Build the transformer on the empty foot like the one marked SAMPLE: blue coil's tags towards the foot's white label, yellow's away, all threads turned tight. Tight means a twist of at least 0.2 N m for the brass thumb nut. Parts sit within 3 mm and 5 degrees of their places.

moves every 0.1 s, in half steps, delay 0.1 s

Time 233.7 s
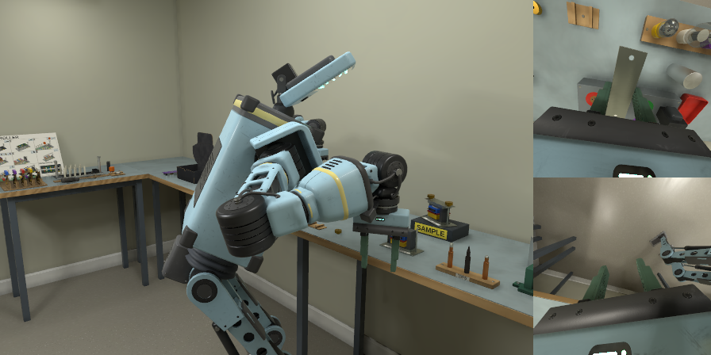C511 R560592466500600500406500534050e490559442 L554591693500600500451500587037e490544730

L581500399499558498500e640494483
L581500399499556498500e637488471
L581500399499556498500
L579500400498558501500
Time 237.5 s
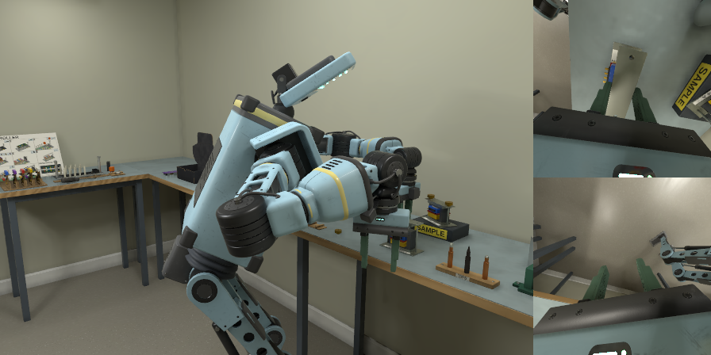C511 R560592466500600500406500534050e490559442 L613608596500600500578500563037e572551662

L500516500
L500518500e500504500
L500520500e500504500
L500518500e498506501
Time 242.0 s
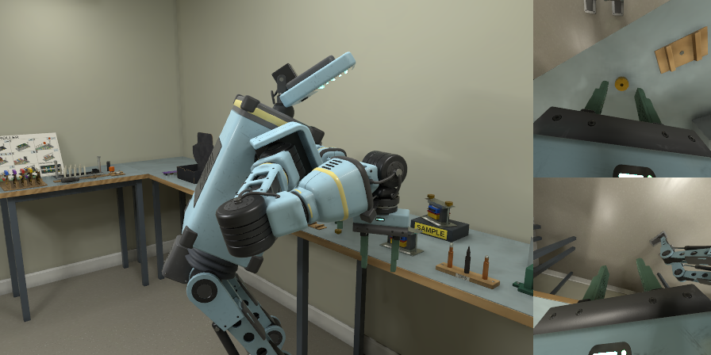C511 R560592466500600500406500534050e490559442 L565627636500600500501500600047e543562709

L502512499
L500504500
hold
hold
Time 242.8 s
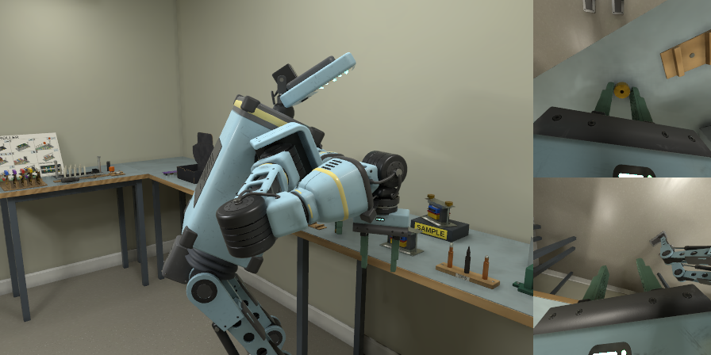C511 R560592466500600500406500534050e490560442 L566630636500600500501500600025e543562709

hold
hold
L500496500
L500476500
L500450500
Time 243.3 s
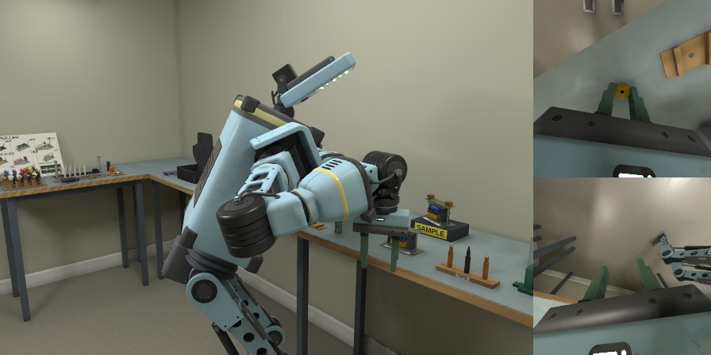C511 R560592466500600500406500534050e490560442 L566628636500600500501500600024e543561709

L502414499500498500500
L500392500501490502500e506442503
L502398499501460502500e507444501
L506420499500430500500e504460500
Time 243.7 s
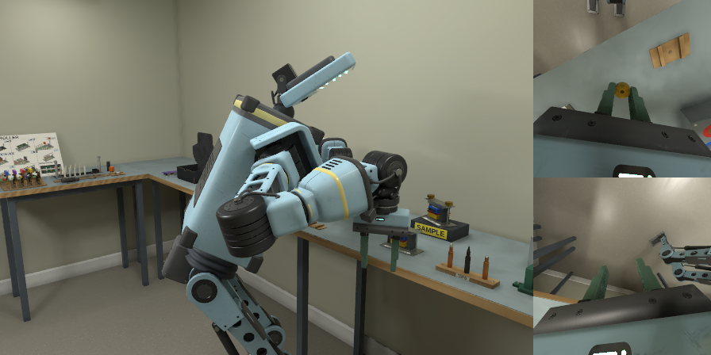C511 R560592466500600500406500534050e490559442 L566610636500600500494500600024e544554710

L513438499500418500500e505470497
L521448500500414500500e508474493
L532458500500414500500e509478492
L540464498500414500500e514478488
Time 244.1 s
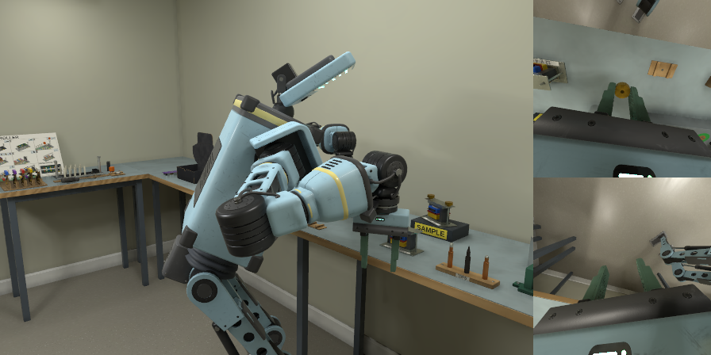C511 R560592466500600500406500534050e490559442 L569597636500600500437500578024e545546709

L546472500500414500500
L550480499500414500500
L553486500500416500500
L555490499500422500500
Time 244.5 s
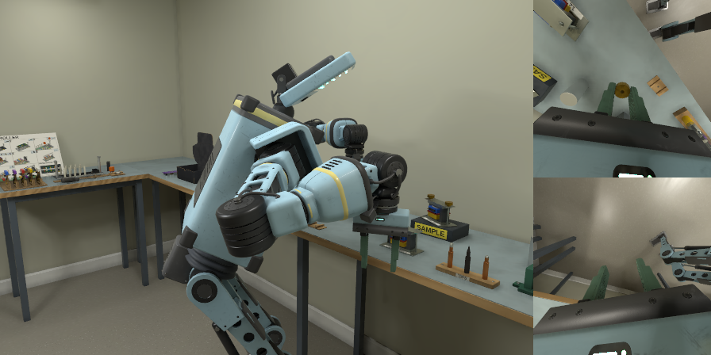C511 R560592466500600500406500534050e490559442 L579591635500600500403500524024e548543706

L553494500502442499500
L546498500502464499500
L528500500499484498500
L509500500499496498500
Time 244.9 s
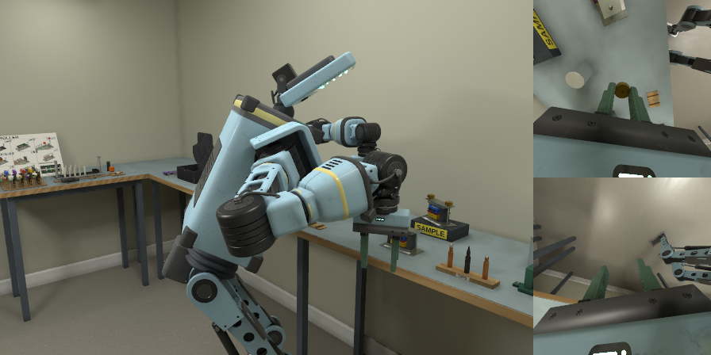C511 R560592466500600500406500534050e490559442 L590590635500600500401500486024e552542702

hold
hold
L500500500 B500500499
B502500489
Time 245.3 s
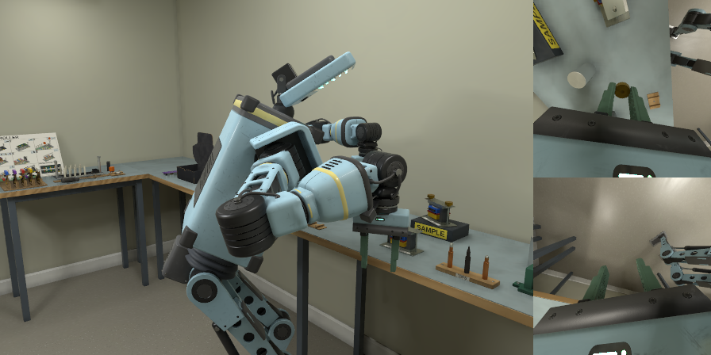C511 R560592465500600500406500534050e490559442 L590590635500600500401500486024e552542702

B504501472
B507501455
B509501445
B509501443
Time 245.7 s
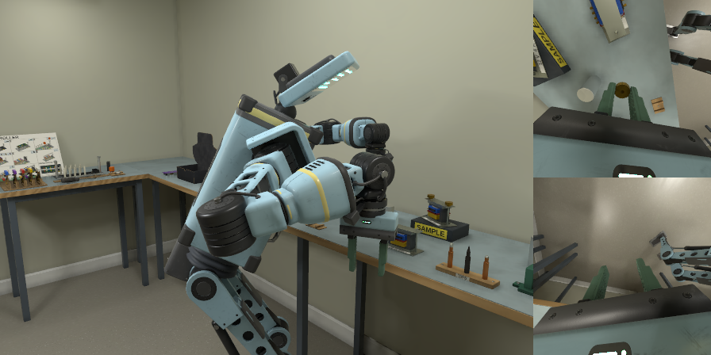C511 R548592458500600500411500545050e476559443 L598590623500600500400500498024e569542694

B508501449
B506501463
B503501482
hold
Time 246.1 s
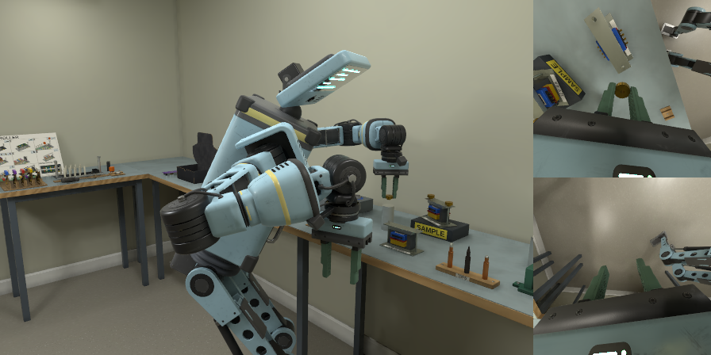C511 R537592452500600500416500555050e463559445 L605590610500600500400500510024e584542684

hold
hold
hold
hold
L502518499500506500500
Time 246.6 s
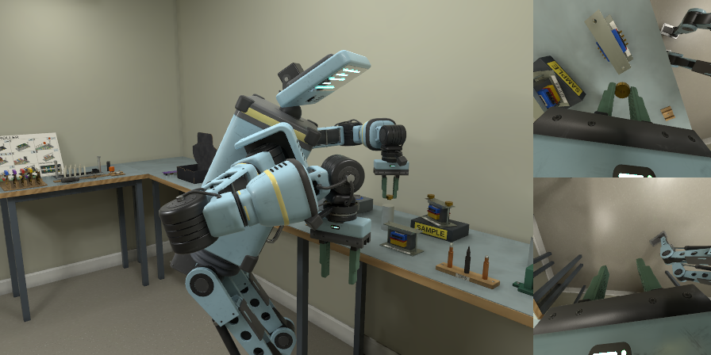C511 R537592452500600500416500555050e463559445 L605590610500600500400500509024e583542685

L503538498500510500500
L503548498500512500500
L502546499500512500500
L500534500500508500500
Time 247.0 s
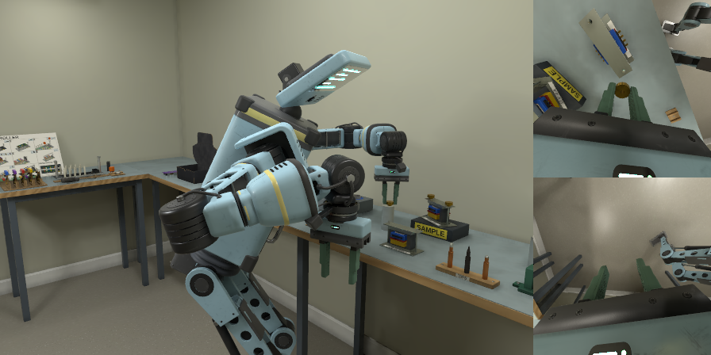C511 R537592452500600500416500555050e463559445 L606598610500600500401500517024e583547684

L500520500
L500512500
L500508500
hold
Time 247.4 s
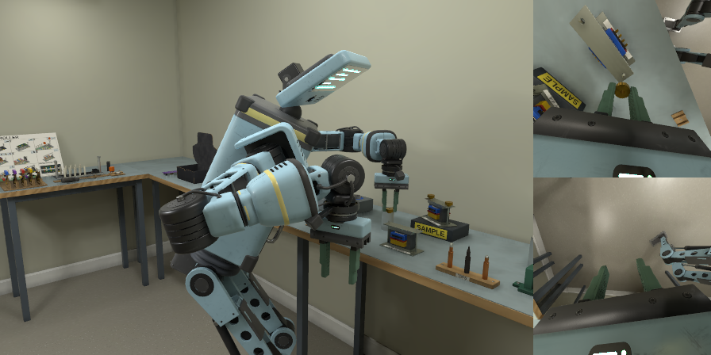C511 R537592452500600500416500555050e463559445 L606602610500600500402500519024e583549684

hold
L500500500
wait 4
L499500494
L498500488
L497502486
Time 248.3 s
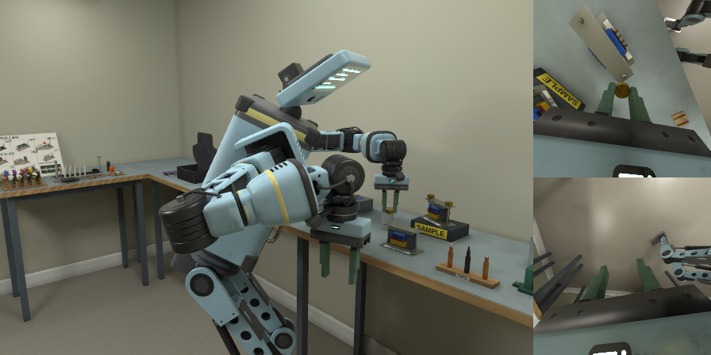C511 R537592452500600500416500555050e463559445 L606603610500600500402500519024e583549684

L496506489
L499510494
L499514498
L499516498
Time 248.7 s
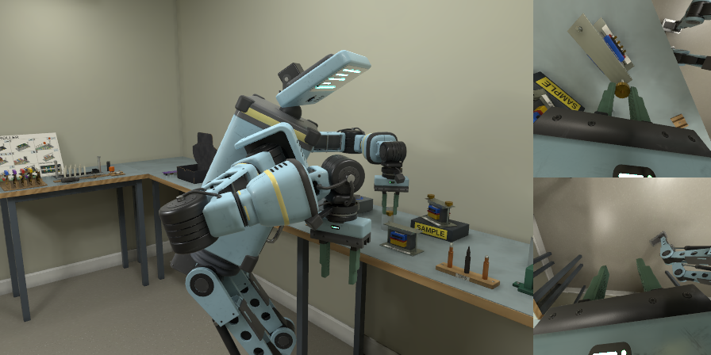C511 R537592452500600500416500555050e463559445 L605604607500600500402500519024e584550682

L500516500
L500514500
L500514500
L500514500
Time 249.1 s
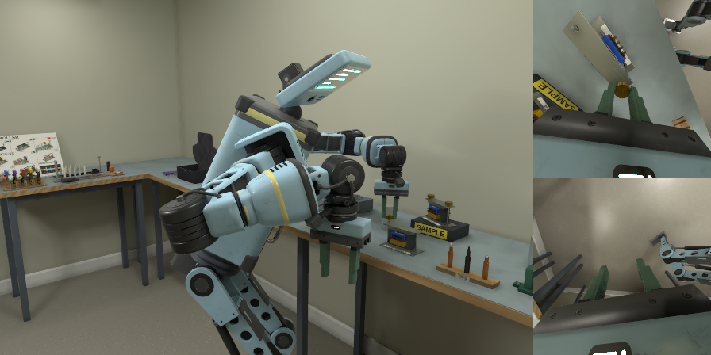C511 R537592452500600500416500555050e463559445 L605608607500600500402500519024e584552682

L500514500
L500508500
hold
hold
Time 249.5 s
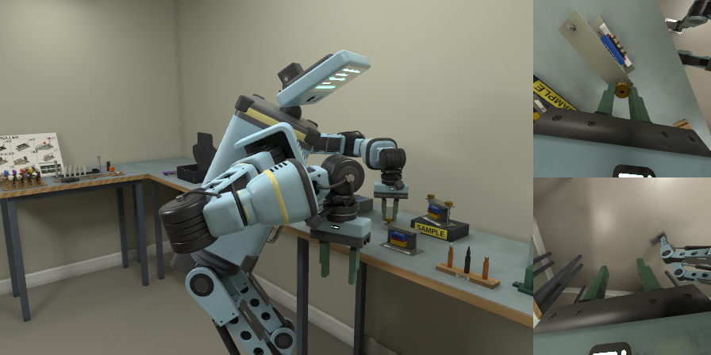C511 R537592452500600500416500555050e463559445 L605610607500600500402500519024e584553682

L500504500500528500500e502492499
L500504500500558500500
L500504500500584500500
L500504500500604500500
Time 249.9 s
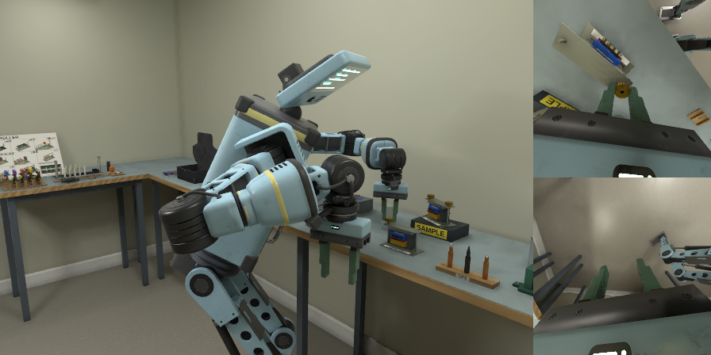C511 R537592452500600500416500555050e463559445 L605610607500600500416500554024e584552682

L500504500500612500500e501494497
L500504500500612500500
L500504500500612500500
L499504498500612500500e503492496
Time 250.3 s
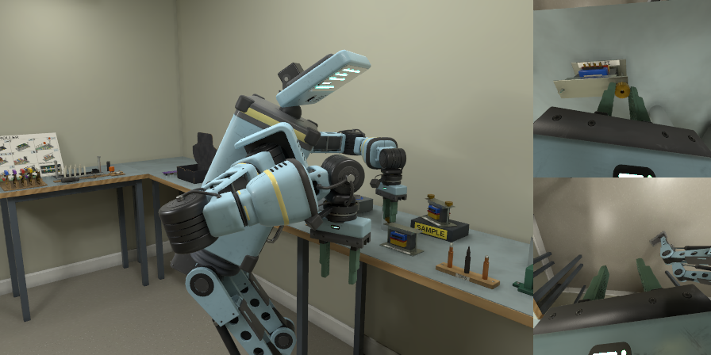C511 R537592452500600500416500555050e463559445 L605610607500600500472500596024e584551682

L499504498500614500500
L499504498500614500500
L500504500500612500500
L500504500500612500500e500496500
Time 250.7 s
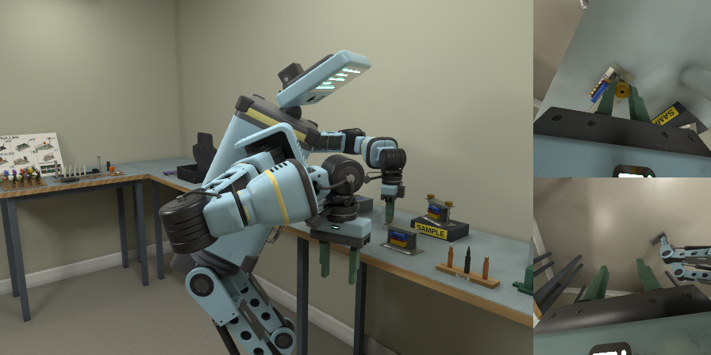C511 R537592452500600500416500555050e463559445 L605610607500600500561500579024e585550682

L500504500500612500500
L498504501500614500500
L498504501500614500500e500496500
L498504501500612500500
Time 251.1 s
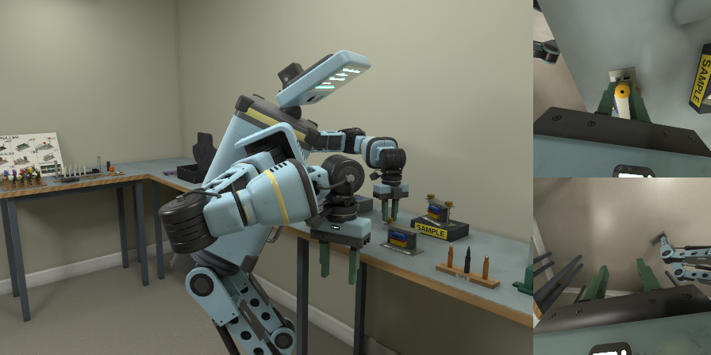C511 R537592452500600500416500555050e463559445 L605610607500600500598500517024e585549682

L498504501500612500500
L498504501501614502500e502494499
L498504501500614500500
L498504501500612500500
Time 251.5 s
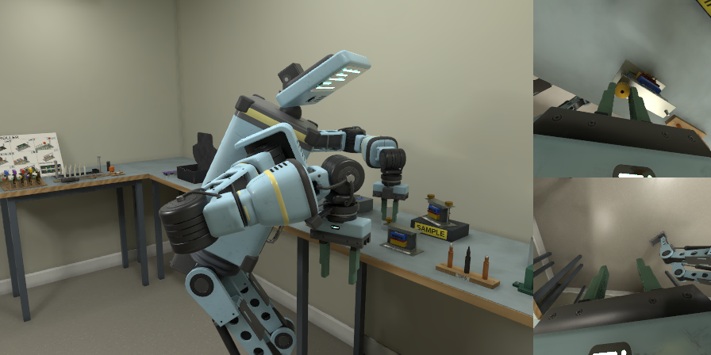C511 R537592452500600500416500555050e463559445 L605610607500600500579500439024e585548681

L500504500501612502500e500496500
L500504500500612500500
L501504502500612500500
L501504502500612500500e500496500
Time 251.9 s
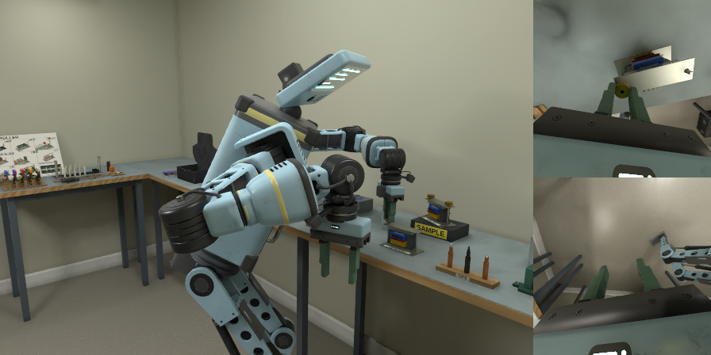C511 R537592452500600500416500555050e463559445 L605610607500600500508500400024e585547682

L501504502500614500500
L501504502500614500500
L501504502500612500500
L500504500500604500500e500494500
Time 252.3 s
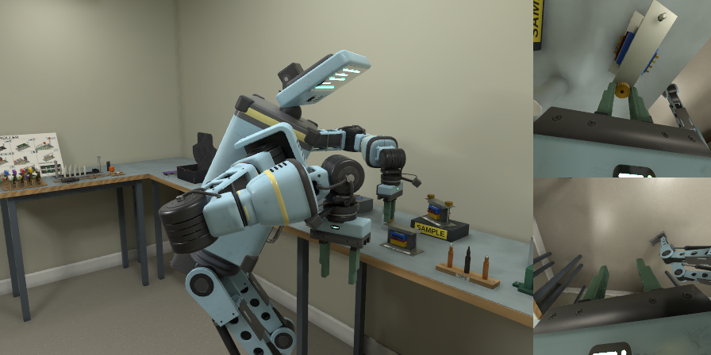C511 R537592452500600500416500555050e463559445 L605610607500600500424500435024e585547682

L500502500500566500500
hold
L500502500500504500500
hold
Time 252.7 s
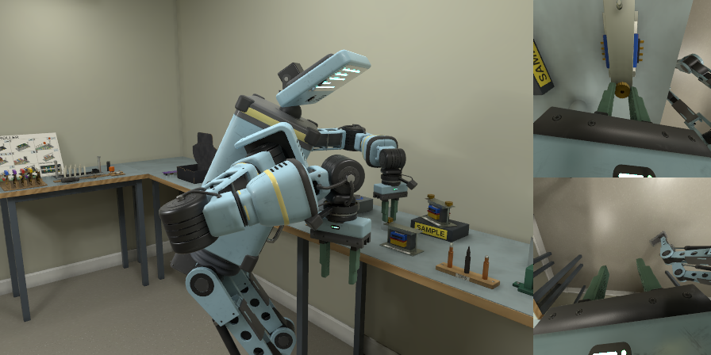C511 R537592452500600500416500555050e463559445 L605610607500600500408500460024e585546682

L500504500500498500510
L500504500500482500509
L500502500500458500500
L500498500500426500500
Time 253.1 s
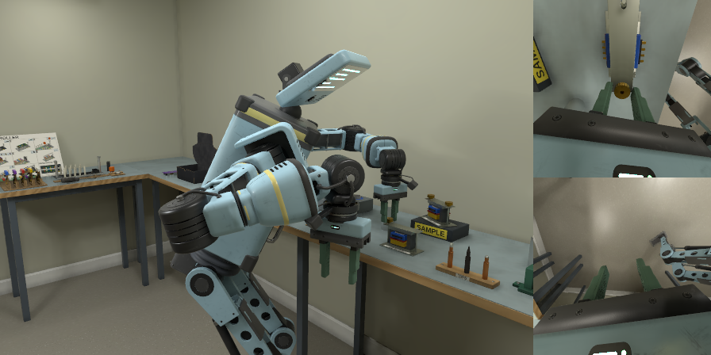C511 R537592452500600500416500555050e463559445 L605610607500600500413500451033e585546682

L500498500500400500500e500500500
L500500500500388500500
L502498499500386500500
L500500500500384500500e500500500
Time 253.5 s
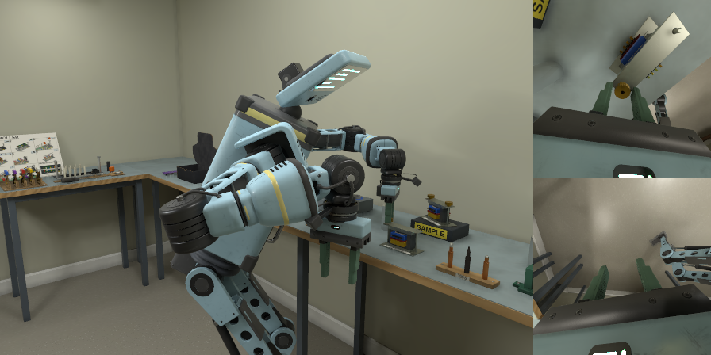C511 R537592452500600500416500555050e463559445 L605610607500600500479500402033e585548682

L500500500500384500500
L499500498500384500500
L500500500500386500500e501502497
L500500500501386502500
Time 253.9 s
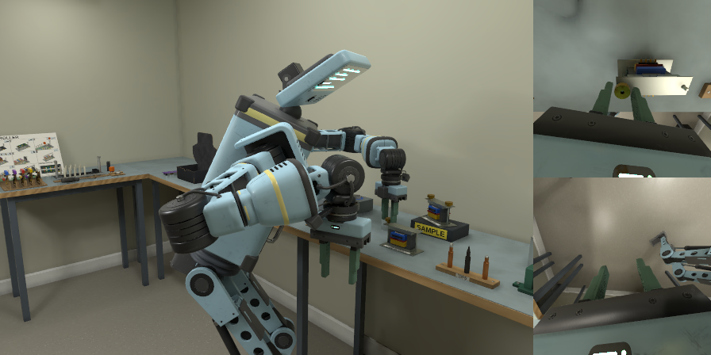C511 R537592452500600500416500555050e463559445 L605610607500600500561500421033e585548682

L500500500501384502500
L499500498500384500500e500502500
L500500500500386500500
L500500500500386500500
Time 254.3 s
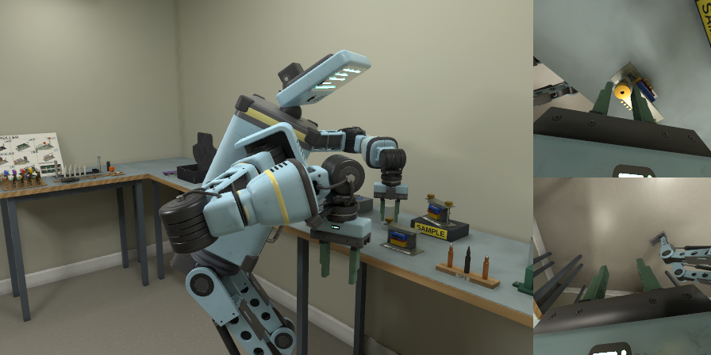C511 R537592452500600500416500555050e463559445 L605610607500600500599500484033e585548682

L500500500500384500500e500502500
L500500500502384499500
L500500500502384499500
L500500500500384500500e500504500
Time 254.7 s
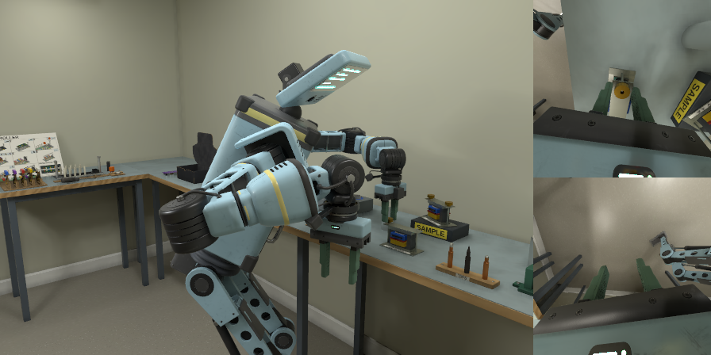C511 R537592452500600500416500555050e463559445 L605610607501600500569499573033e585550681

L500500500500386500500
L500500500500386500500
L500500500500384500500e500502500
L500500500500384500500
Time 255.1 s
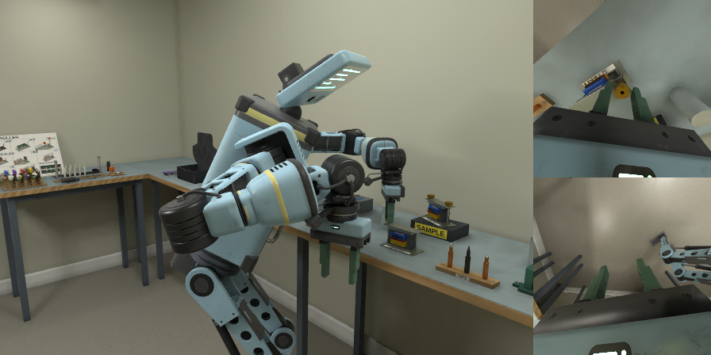C511 R537592452500600500416500555050e463559445 L605610607500600500489500599033e585550681

L500500500500386500500
L500502500500386500500e500502500
L500500500500384500500
L500498500500384500500
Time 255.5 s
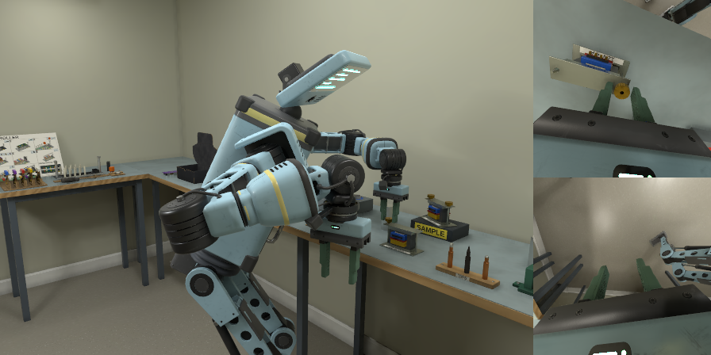C511 R537592452500600500416500555050e463559445 L605610607500600500424500565033e585551681

L500500500500392500500
L500500500500432500500
L500502500500476500500
hold
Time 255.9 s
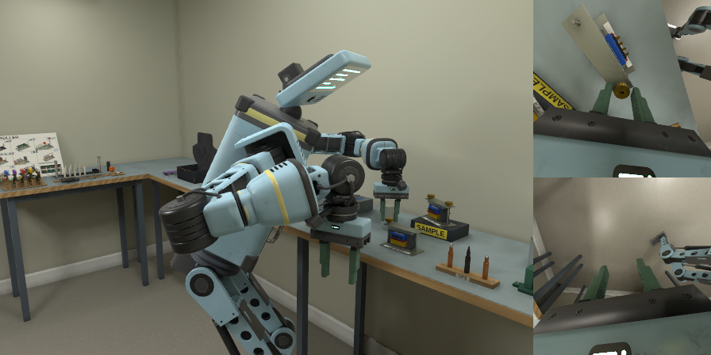C511 R537592452500600500416500555050e463559445 L605610607500600500400500508033e584553682

L500500500
L500500500500506500467
L500500500500528500500e502488499
L500500500500556500500
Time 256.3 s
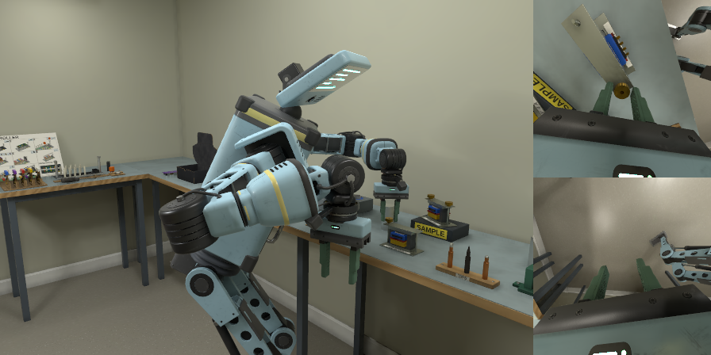C511 R537592452500600500416500555050e463559445 L605610607500600500401500517025e584552682

L500500500500584500500
L500500500500604500500
L500500500500612500500
L500500500500614500500e500490500
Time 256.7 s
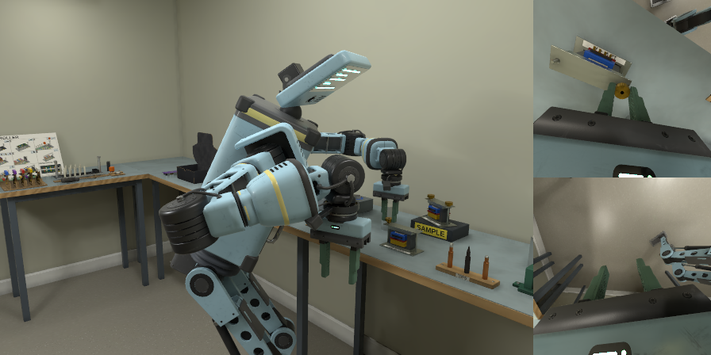C511 R537592452500600500416500555050e463559445 L605610607500600500437500578024e585552682

L500500500500614500500
L500500500500614500500
L500500500498614501500
L500500500498614501500e499494503
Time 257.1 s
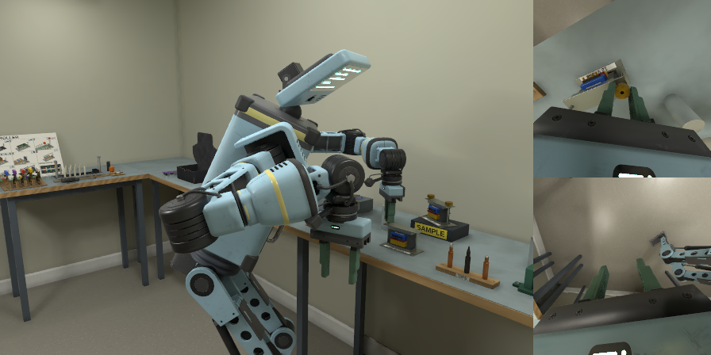C511 R537592452500600500416500555050e463559445 L605610607500600500517500599024e585551681

L500500500500614500500
L500500500500614500500
L500500500498612501500e500494500
L500500500498612501500
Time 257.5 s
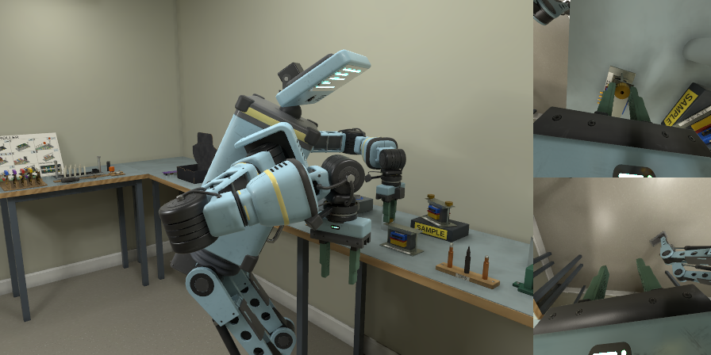C511 R537592452500600500416500555050e463559445 L605610607500600500579500561024e585550682

L500500500500614500500
L500500500500614500500e502494499
L500500500500614500500
L500500500500614500500
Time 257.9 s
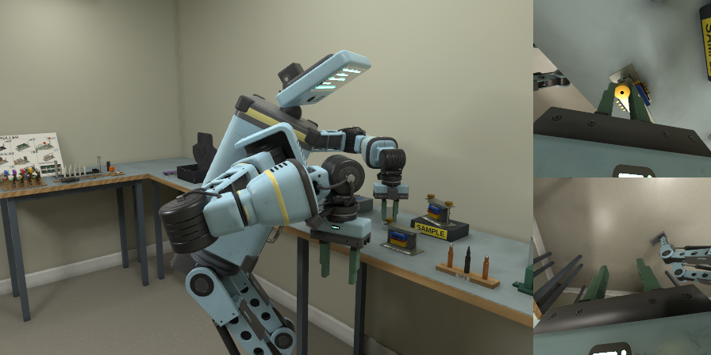C511 R537592452500600500416500555050e463559445 L605610607501600500598499481024e585549682

L500500500501614502500e500494500
L500500500501614502500
L500500500500614500500
L500500500500614500500e500494500
